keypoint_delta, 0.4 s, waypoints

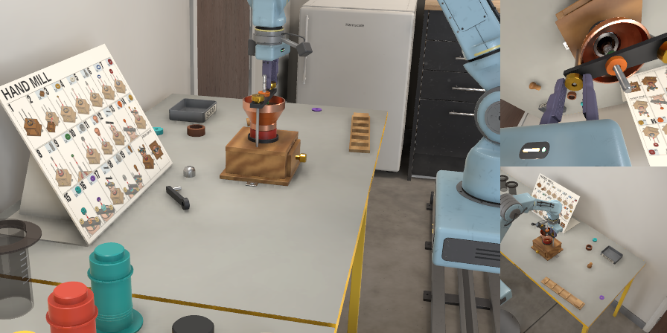R 45 364 1515, 0 100 -1, -41 -1 -91, 26. Base. Camera 1312, 1 35 94, 100 -2 0

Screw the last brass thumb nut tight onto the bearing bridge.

R493501509516500469484500534 B500500500
